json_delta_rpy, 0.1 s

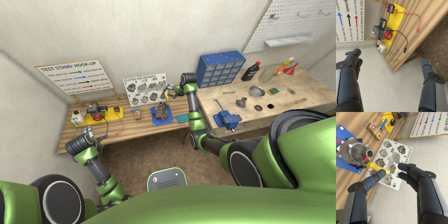R 660 -129 1195, 53 62 -58, 38 44 81, 26, tips 0 -22 145, 12 21 147, -12 21 147. L 425 385 1148, 69 33 -65, -58 -28 -76, 126, tips 0 75 145, 12 -74 147, -12 -74 147. Base. Head -12 58. Camera 100 -14 1834, 52 -11 -85, -21 -98 0

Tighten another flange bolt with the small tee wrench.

{"right": {"position": {"x": 2.5, "y": -4.0, "z": -1.3}, "rotation": {"roll": -0.2, "pitch": 0.0, "yaw": 9.5}, "grip": 0.20}, "left": {"position": {"x": 0.2, "y": -0.4, "z": 0.1}}}
